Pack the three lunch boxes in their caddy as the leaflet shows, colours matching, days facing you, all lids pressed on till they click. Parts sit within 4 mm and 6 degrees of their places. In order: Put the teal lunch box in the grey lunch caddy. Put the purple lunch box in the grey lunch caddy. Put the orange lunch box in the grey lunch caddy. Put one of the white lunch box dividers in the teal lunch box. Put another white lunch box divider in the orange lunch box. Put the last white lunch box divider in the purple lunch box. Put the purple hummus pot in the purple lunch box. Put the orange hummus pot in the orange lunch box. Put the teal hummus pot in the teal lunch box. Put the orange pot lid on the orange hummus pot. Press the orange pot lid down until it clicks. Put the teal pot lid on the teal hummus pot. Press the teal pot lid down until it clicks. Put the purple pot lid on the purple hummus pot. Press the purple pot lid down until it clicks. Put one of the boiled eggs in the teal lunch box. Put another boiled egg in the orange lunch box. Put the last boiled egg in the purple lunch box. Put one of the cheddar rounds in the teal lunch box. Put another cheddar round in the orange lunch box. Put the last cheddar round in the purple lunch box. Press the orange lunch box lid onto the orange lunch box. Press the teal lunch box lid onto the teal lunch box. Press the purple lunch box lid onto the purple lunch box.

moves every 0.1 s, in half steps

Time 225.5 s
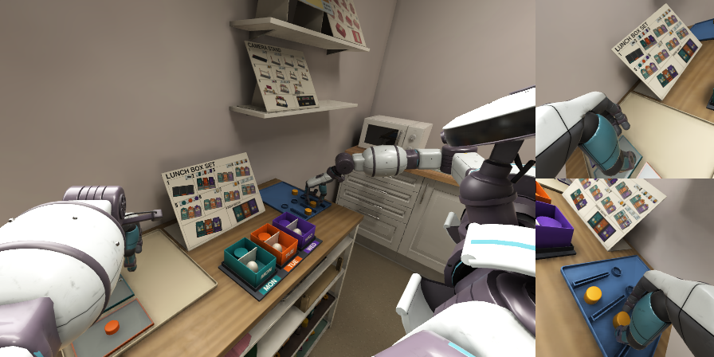C524 R569647520505600504405504531014t522534654i523583655m509554587e699567483 L417617374500600500542500409043t522474653i534410655m509410654e469555245

R500496500m500500496
R500476500e504488498
R498454498
R493448489
R485456474
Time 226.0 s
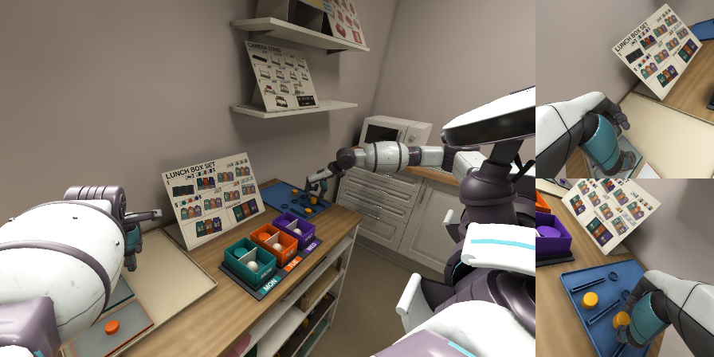C524 R569640519505600504405503531014t522534654i523583655m509554584e700565483 L417617374500600500542500409043t522474653i534410655m509410654e469555245

R471464451
R457474429
R447476410e468488515
R440476399e460486518
R437472393e445482522
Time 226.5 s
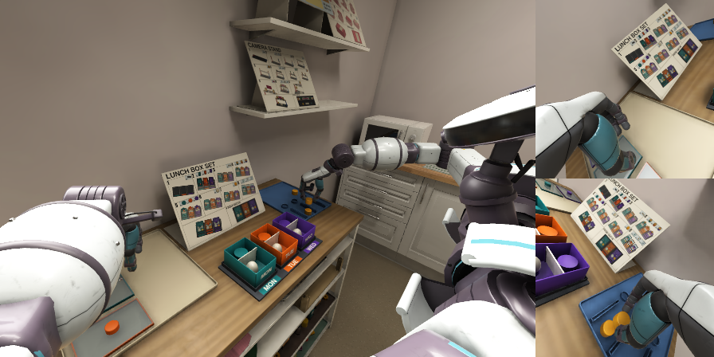C524 R557632499505600504405503531014t522534654i523583655m509554584e693562486 L417617374500600500542500409043t522474653i534410655m509410654e469555245

R435474393500500500500
R437476393
R435476393
R437484391e413484523
R437486391e403480520 Le500494500
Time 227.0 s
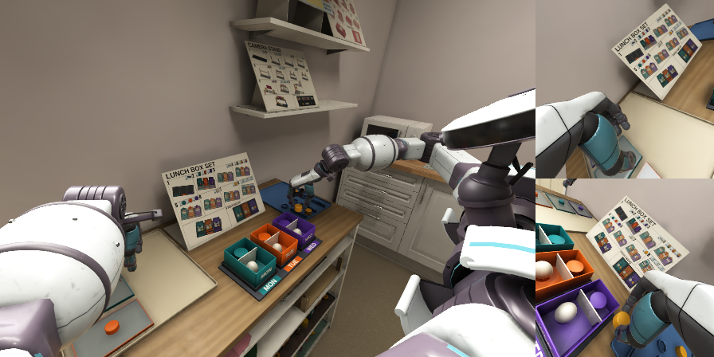C524 R541626470505600505405503531014t522534654i523583655m509554584e673559492 L417617374500600500542500409043t522474653i534410655m509410654e469556245

R437486391e398484517
R435490391e386484512 Le500496500
R437498389e381486508
R435492391e377484501
R439502389e372496495
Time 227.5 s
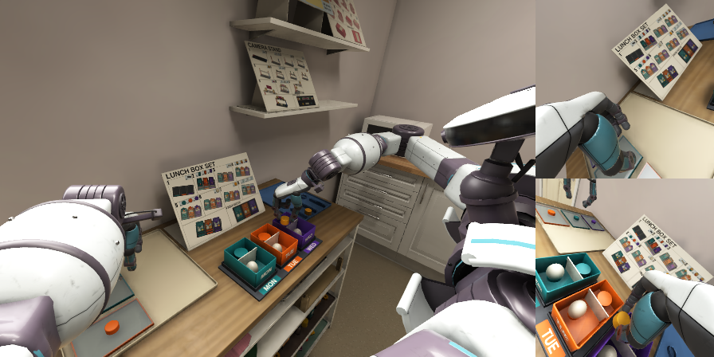C524 R524623441505600505405503531014t522534654i523583655m509554584e643554494 L417617374500600500542500409043t522474653i534410655m509410654e469555245

R437500389e369492486
R439500393e370496478
R442500397e374496471
R451504412e394498471
R459502431
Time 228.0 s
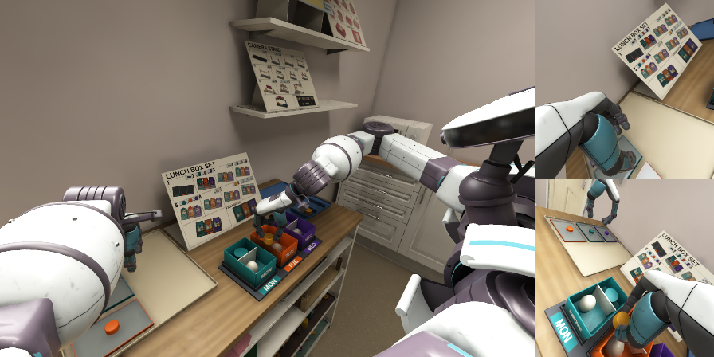C524 R510624416505600505405503531014t522534654i523583655m509554584e609553488 L417618374500600500542500409043t522474653i534410655m509410654e469555245

R475518453
R485532470
R491542487
R498544496e490524497
R502528500
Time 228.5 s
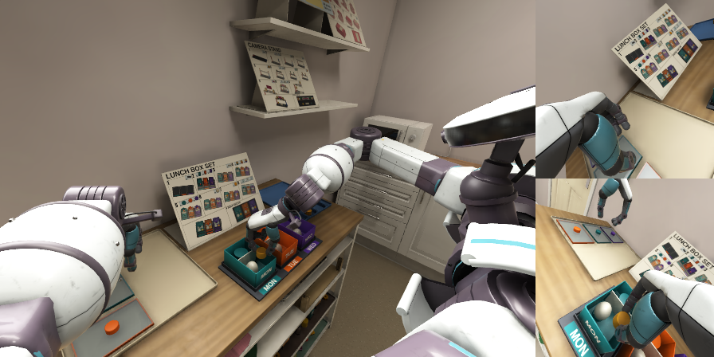C524 R505631406505600505405503531014t522534654i523583655m509554584e600558484 L417617374500600500542500409043t522474653i534410655m509410654e469555245

R500508500
hold
hold
R502512500
R502524500
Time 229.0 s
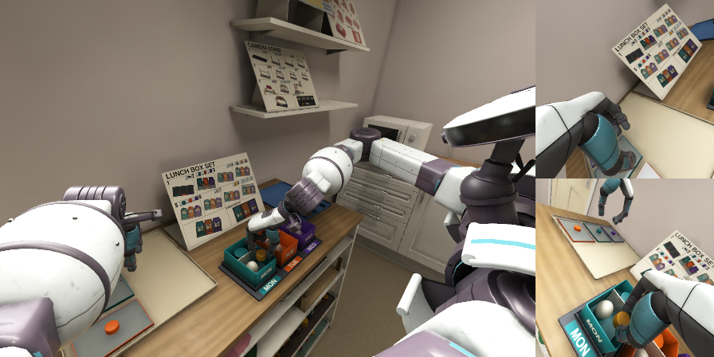C524 R505634406505600505405503531014t522534654i523583655m509554584e600559484 L417617374500600500542500409043t522474653i534410655m509410654e469555245

R502530500
R502524500t501505499i500495499
Rt500502500i500498500
R500502500t500499500i500501500
hold
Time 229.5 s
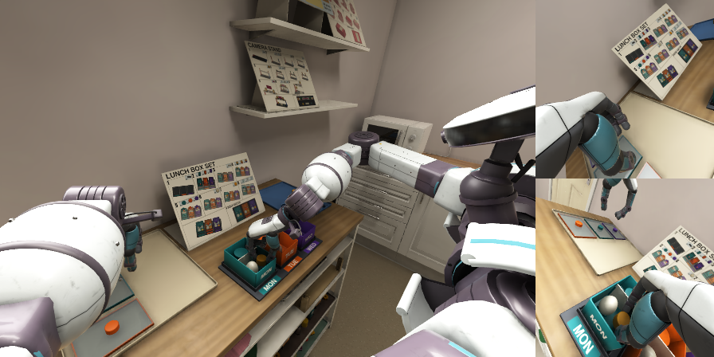C524 R505639406505600505405503531015t522534654i523584656m509554584e599563485 L417617374500600500542500409043t522474653i534410655m509410654e469555245

R500498500t500499500i500501500
R500496500t500499500i500501500
R500496500
R498494500t500497500i500502500m500500502
R498490500t500498499i500501499m500500506
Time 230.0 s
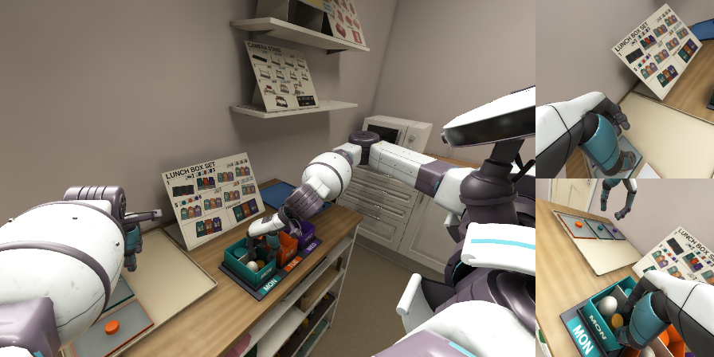C524 R505638406505600505405503531018t521532654i523586656m509554584e599562485 L417617374500600500542500409043t522474653i534410655m509410654e469555245

R500484500i500500499m500500507e500484500
R500482500m500500506e504482502
R500480500t500501500e502486500
R500480500i500499500m500500502e502488500
Re500494500
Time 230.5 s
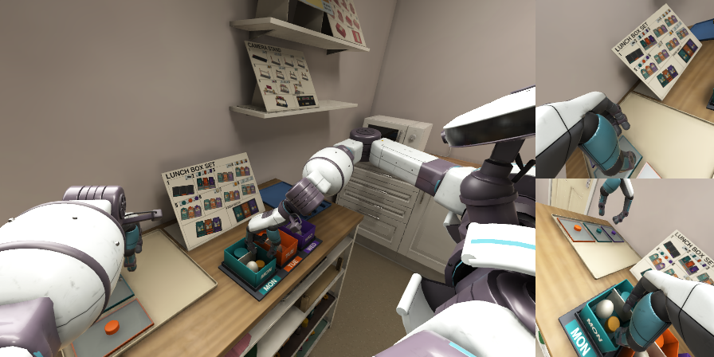C524 R505633406505600505405503531018t521531653i523586655m509554592e600559485 L417618374500600500542500409043t522474653i534410655m509410654e469555245

hold
hold
hold
R496508500502500500500t500501500i500499500
R492516499506498499500t500504500i500496500
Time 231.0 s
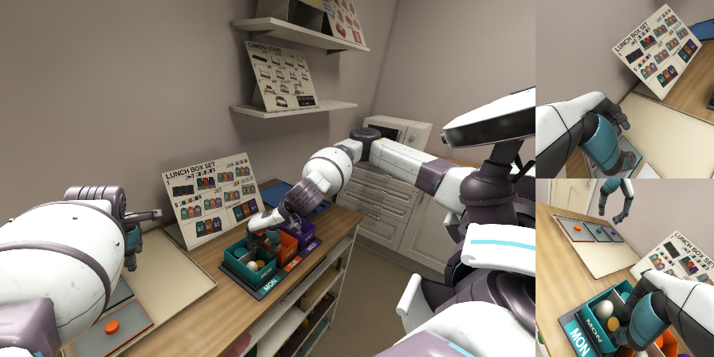C524 R505633406504600506405502531017t522532653i523585655m509554593e599559484 L417617374500600500542500409043t522474653i534410655m509410654e469555245

R492522499508498499500t500504500i500496500
R494522499t500504500i500495500
R496522500502500500500t500504500i500495500
R500522500
R500520500t499500500i500499500
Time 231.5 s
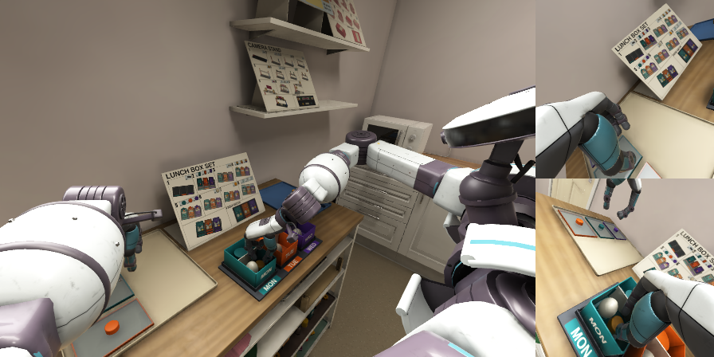C524 R504640406505599510405502530007t522538653i523577655m509554593e596562483 L417617374500600500542500409043t522474653i534410655m509410654e469555245

R500520500t500504499i501496499m500500498e496506498
R500516500t500502500i500499500m500500501
R500510500i500498500m499500500
Rt500502499i500497499m500500497
R500502500t500499500i500499500m500501500
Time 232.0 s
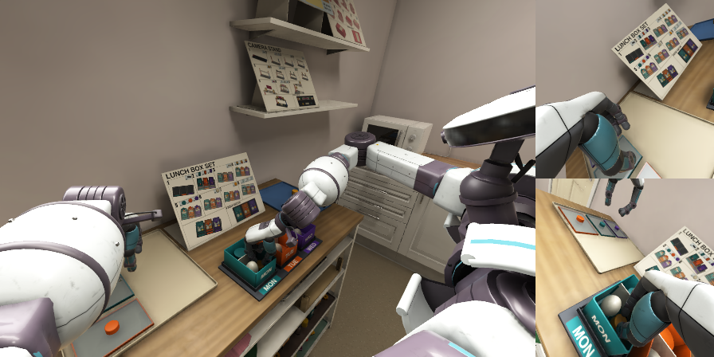C524 R504642406505599510405502530003t522540653i524574654m508554591e596563483 L417618374500600500542500409043t522474653i534410655m509410654e469555245

R502502500t500499501i500502501m500500502
R504500500
R506500503m500500501
R506500503
R506502503i500501500
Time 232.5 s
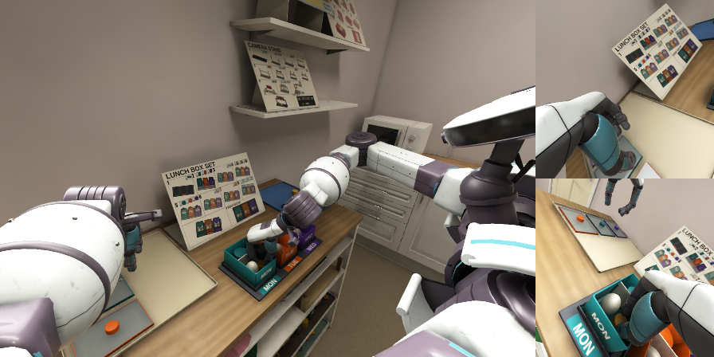C524 R505642407505599510405502530005t522539654i524576655m509554593e597564483 L417617374500600500542500409043t522474653i534410655m509410654e469555245

R504502500
Ri499501500
R502500500
R502494500
R500488500i500500499
R500478500t499500499
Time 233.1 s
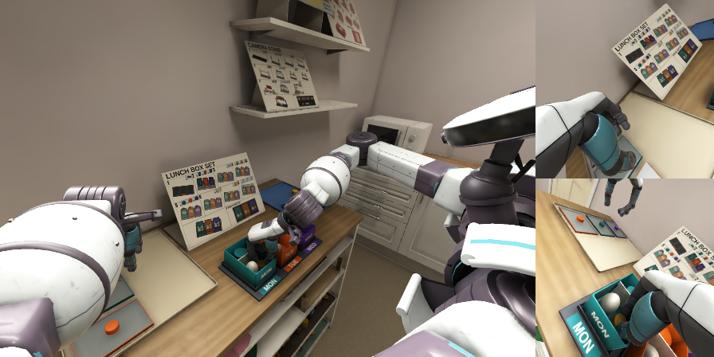C524 R505641407505599510405502531006t522540654i523577655m509554593e597563484 L417617374500600500542500409043t522474653i534410655m509410654e469555245

R500470500
R500468500i500500501e502474500
R500470500
R500480500
hold
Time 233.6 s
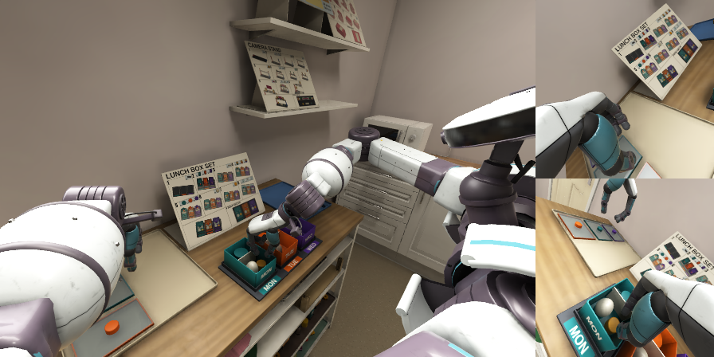C524 R505634407505599510405502530006t521540653i524577655m509554593e598558484 L417617374500600500542500409043t522474653i534410655m509410654e469555245

hold
hold
R500478502
R502460504t500498501i500502500
R506462519500498500500t500495500i499505499
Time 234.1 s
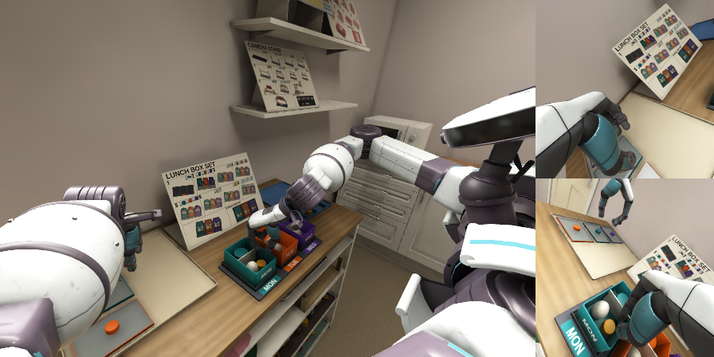C524 R506629408505599510405502530007t521538653i524578655m509554593e599556484 L417617374500600500542500409043t522474653i534410655m509410654e469555245

R512478537500496500500t500492500i499508499e543480515
R521486571500496500500t500490500i498510500e574490526
R530492598498494500500t501490500i499510500e607496535
R538496617498492500500t500493500e623500533
R539492625498492500500e630500528
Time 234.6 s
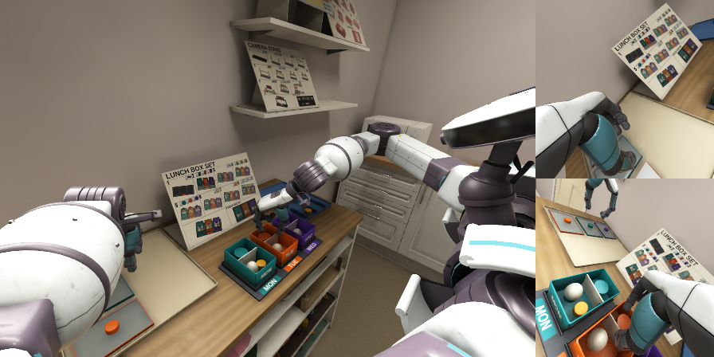C524 R512626431504599509403502525026t521526653i522591654m509554593e621554491 L417617374500600500542500409043t522474653i534410655m509410654e469556245

R539492627498492500500e625506519
R539496627498492500500e619508513
R539496627500492502500e614506506
R539496625500492502500e602506501
R539502625498492500500e589508497 Le500500498
